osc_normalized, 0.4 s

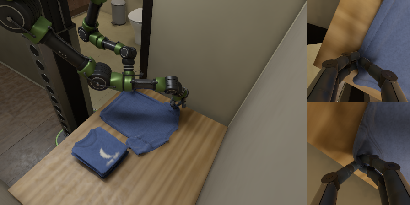R 603 195 45, -8 17 -98, -66 -75 -7, 0, tips 0 -4 145, 12 10 145, -12 6 148. L 300 168 32, 13 13 -98, 40 -91 -7, 0, tips 0 7 146, 12 -7 148, -12 -6 148. Base. Camera 823 -590 903, -29 62 -73, 85 51 9

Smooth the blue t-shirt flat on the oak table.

[0.002, -0.113, 0.125, 0.071, -0.096, 0.169, 0.99, 0.000, 0.000, 0.000, 0.000, 0.000, 0.000, 0.000, 0.000, 0.000, -0.003, -0.061, 0.065, 0.053, 0.050, -0.119, 1.00, 0.000, 0.000, 0.000, 0.000, 0.000, 0.000, 0.000, 0.000, 0.000, 0.000, 0.000, 0.000]
